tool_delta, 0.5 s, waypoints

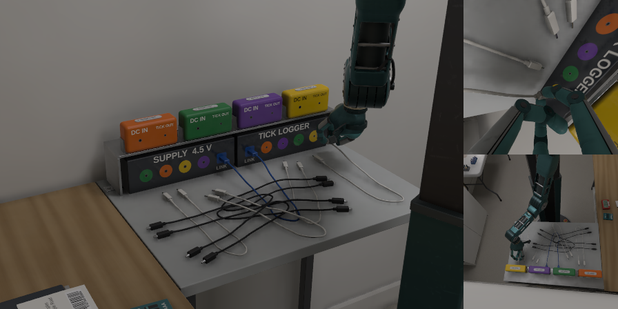R 264 692 1560, -31 77 56, -37 -64 67, 20, tips 0 29 106, 10 6 151, -12 7 152. Base. Camera 1563, 0 43 90, 100 0 0

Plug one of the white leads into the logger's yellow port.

R500505514500500500485t500500500i482489488m516491490 B500500500
